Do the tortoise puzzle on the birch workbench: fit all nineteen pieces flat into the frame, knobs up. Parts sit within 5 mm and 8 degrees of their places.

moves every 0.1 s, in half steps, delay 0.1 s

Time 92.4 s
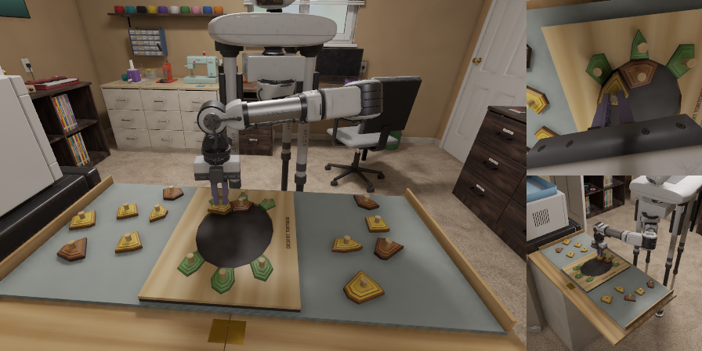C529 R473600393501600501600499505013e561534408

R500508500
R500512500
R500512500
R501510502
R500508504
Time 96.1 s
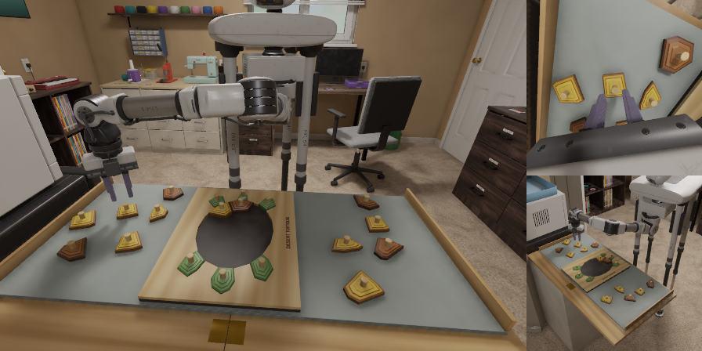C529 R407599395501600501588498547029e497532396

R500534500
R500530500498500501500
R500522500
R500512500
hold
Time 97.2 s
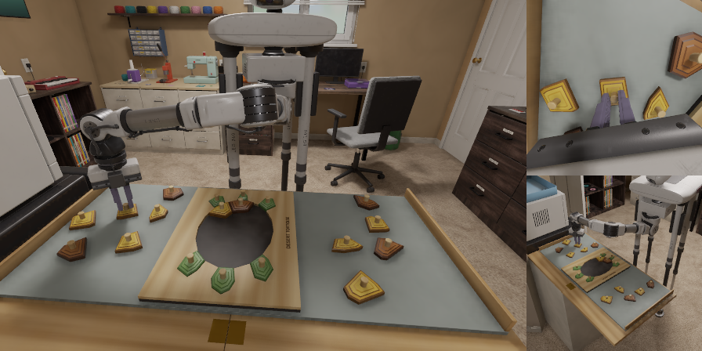C529 R408606395501600500588499547013e497535395

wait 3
R500488500
R501474502
R506454498500504500500
R515442498500514500500
R533444493500532500500
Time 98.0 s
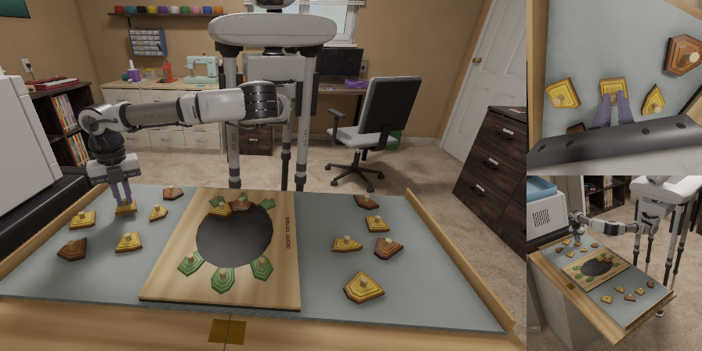C529 R408600395501600500589499546012e498531396

R552460488500552500500
R575480481502576499500
R593494479502596499500
R604500477500606500500e602528492
R606500477500610500500
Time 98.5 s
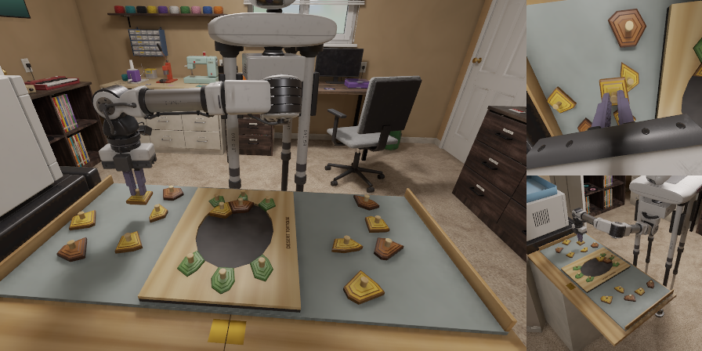C529 R426592391501600501599499486012e518532394

R608502476500612500500
R610502475500612500500
R608500476500612500500
R604500477499608498500
R593502479501596497500
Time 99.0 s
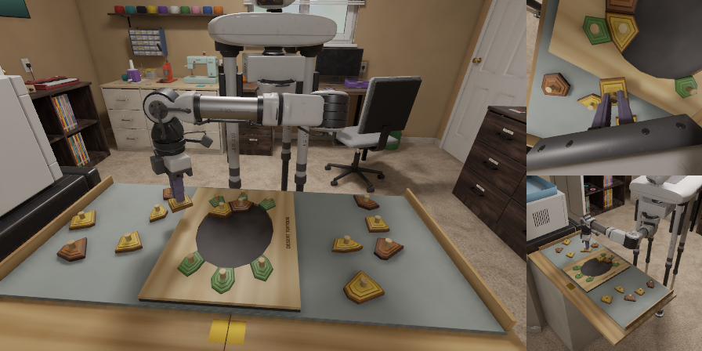C529 R453592385500600501543501410012e545540398

R576502482501580497500
R554506487500558500500
R533512493500536500500
R515524498500518500500
R504534500
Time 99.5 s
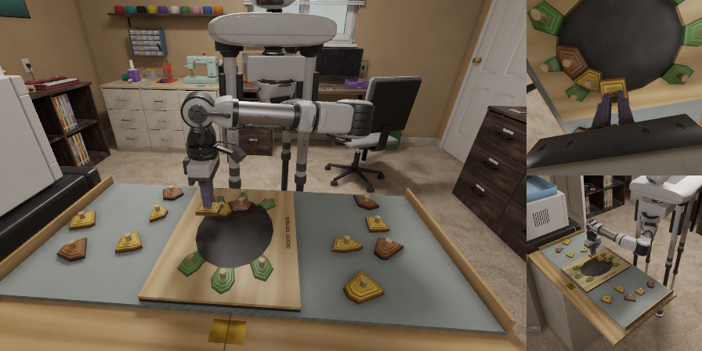C529 R468594381500600501490501401012e556545402

R500532500
R500524500
hold
hold
R500500500
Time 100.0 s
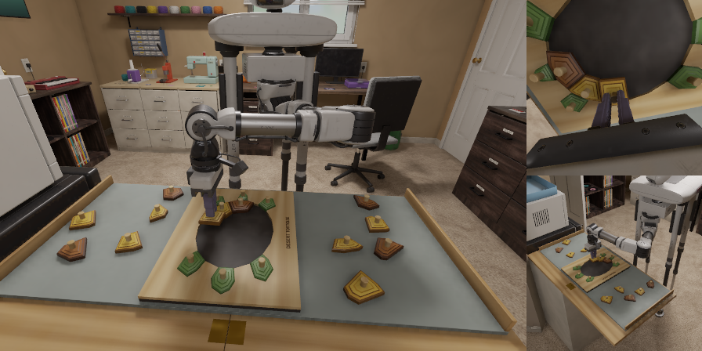C529 R468600381500600501489501401012e556547402

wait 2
R500504500
R500508500
R500512500
R500512500
R498510501
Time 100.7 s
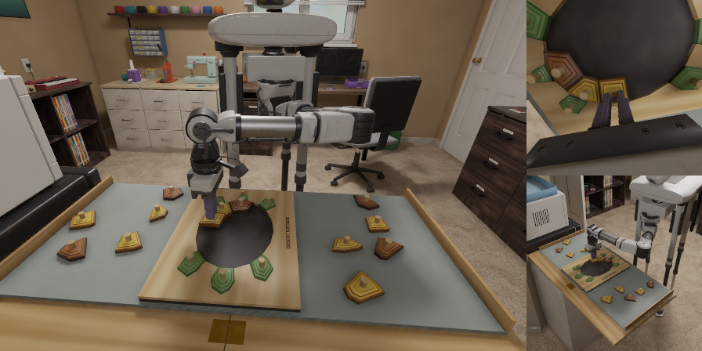C529 R468602381500600501489501401012e556548402

R497508502e495514496
R497508502e496508498
R498506501500500500517e499508498
R500504500e500502500
hold
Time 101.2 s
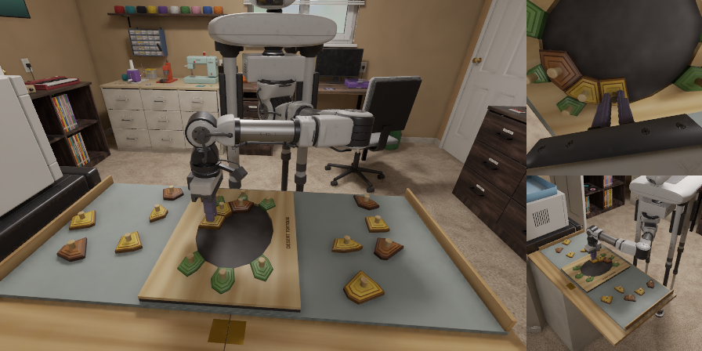C529 R468604382500600501489501401012e556550402

hold
hold
hold
hold
hold
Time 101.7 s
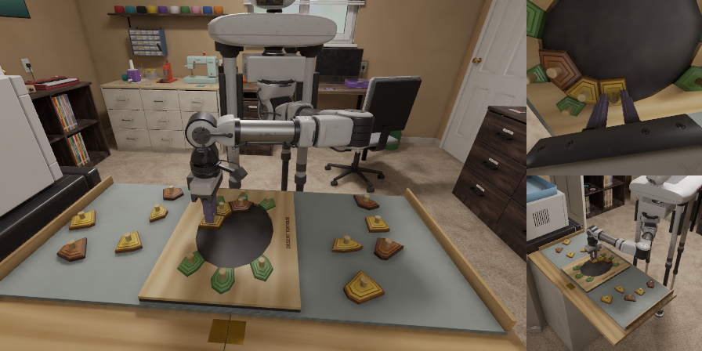C529 R468604382500600501489501401029e556550402

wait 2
R500490500
R500476500
R494460502500496500500
R484454505500490500500
R464462511500474500500
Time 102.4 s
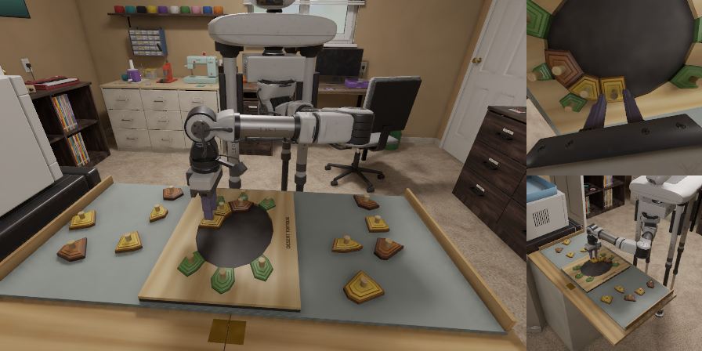C529 R467598382500600501491501400029e554546401

R444478516502458499500
R418490524500442500500
R401496530500430500500
R391500534500422500500
R393504533500422500500
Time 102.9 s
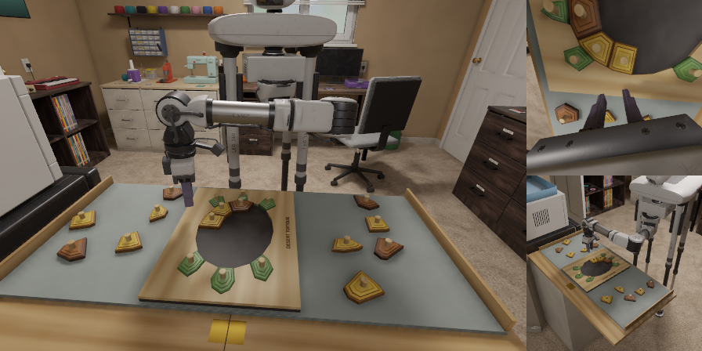C529 R449594387501600501536500407029e535539395

R407510528500432500500
R427514520500446500500
R454516513498464501500
R475512506498482501500
R490508504500494500500
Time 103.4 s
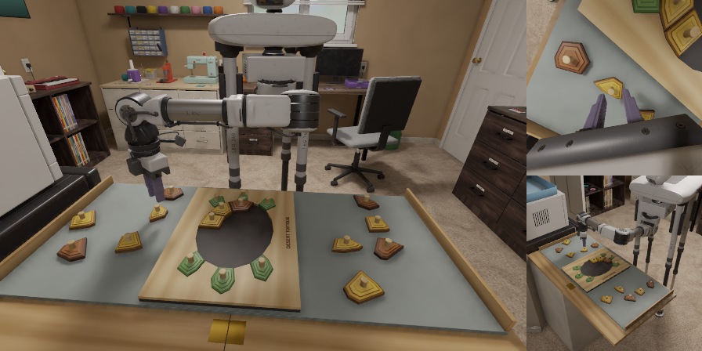C529 R430597393501600500575499434029e519537393

hold
hold
hold
R500508500e501510497
R502520499e502516496
R502530499e502518496
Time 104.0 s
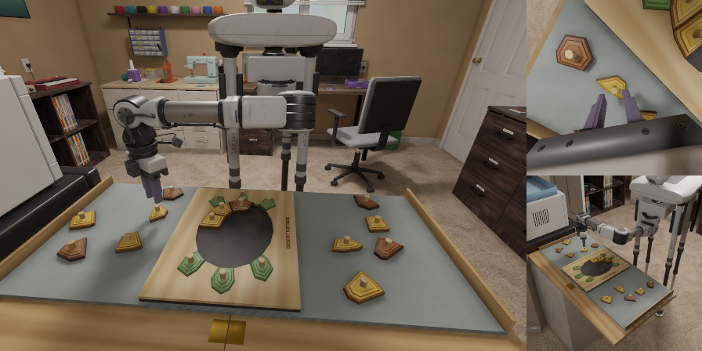C529 R429599393501600501576499435029e519539393

R501534497
R500530500
R500522500
hold
hold
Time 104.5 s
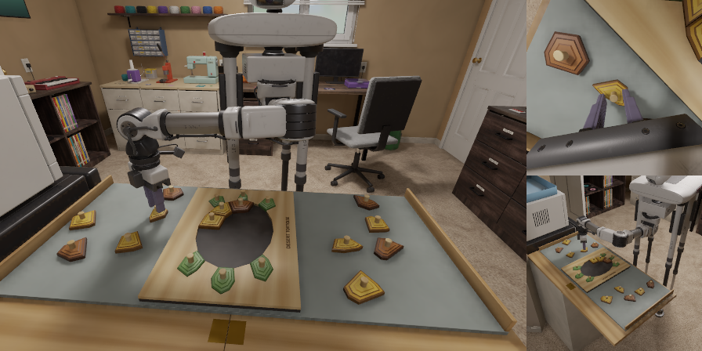C529 R429606393501600501576499435029e519542392

R500500500
R500500500500498500471
hold
R500500500500500500500
hold
hold
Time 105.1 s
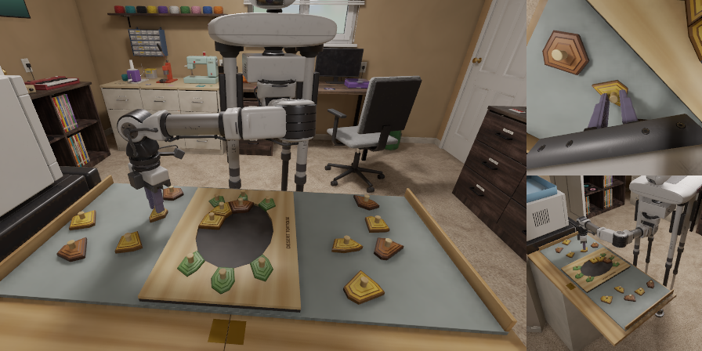C529 R429606393501600501576499436013e519542392

hold
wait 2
R500490500
R500476500
R504454500500506500500
R514440500500514500500
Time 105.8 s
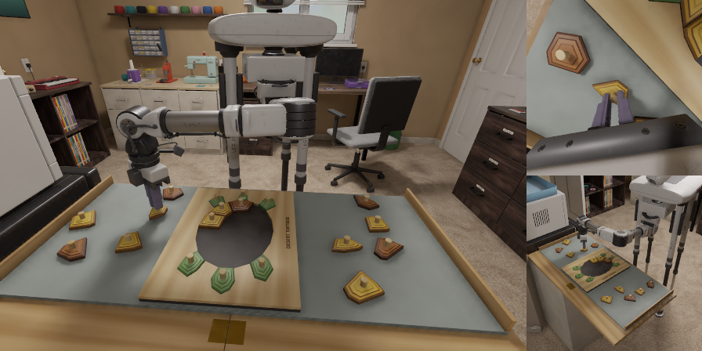C529 R430601393501600501575500434012e519540393

R532444501500532500500
R549460499500552500500
R572480497500576500500
R589492498500594500500
R599500499502606499500
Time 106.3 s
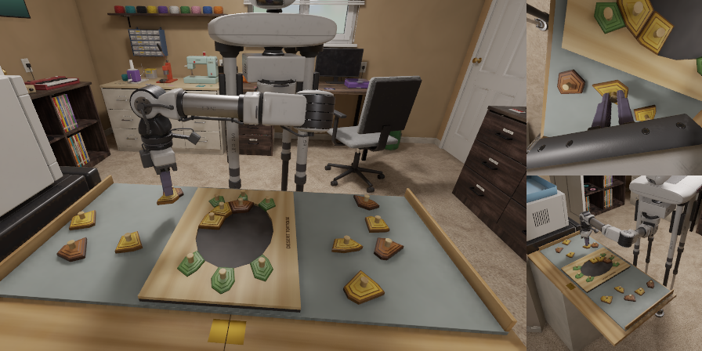C529 R444592393500600500532500405012e534539395

R602502500502610499500e597542522
R603502498502610499500
R603500498500610500500e595534537
R603500498500612500500e596506550
R603500498500612500500e593504557
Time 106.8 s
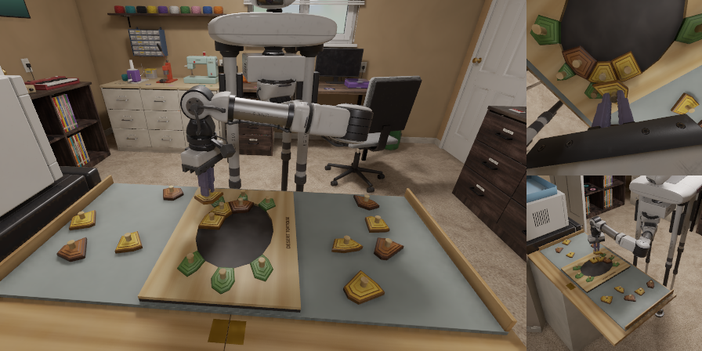C529 R470592393500600501440500420012e559547404

R603500498499610498500e588492565
R600500498499608498500e582500566
R589500498499596498500e569508560
R573502499502580499500e553496554
R549506499502558499500e538490542
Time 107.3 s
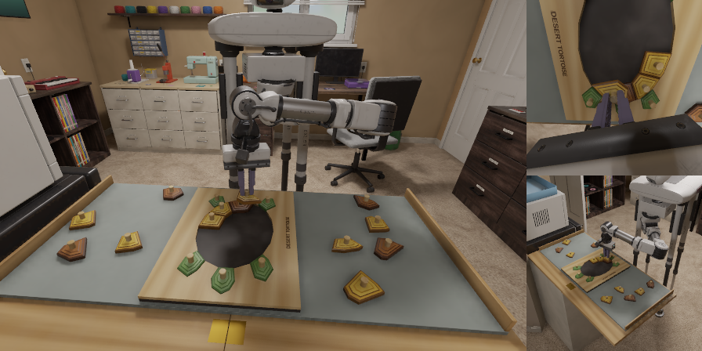C529 R494592392500600501400500495012e579547420

R532512501500536500500
R514526500500518500500
R506536498
R499532498
R499522498
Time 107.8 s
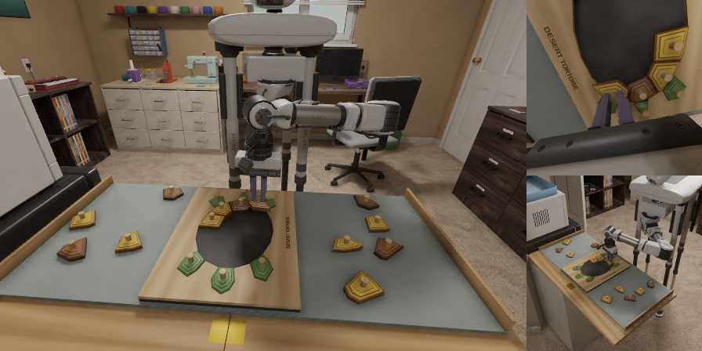C529 R498599392500600501401499512012e582550423

hold
R500504500
hold
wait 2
R500504500
R500508500
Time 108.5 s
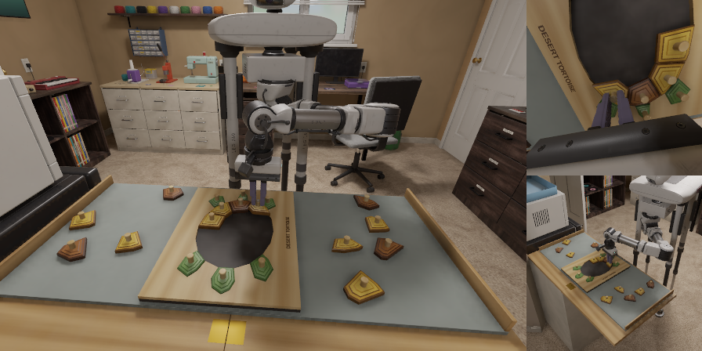C529 R498600392500600501401499512012e582551423

R500512500
R501512502
R500510504
R500508507
R500506507499500498500
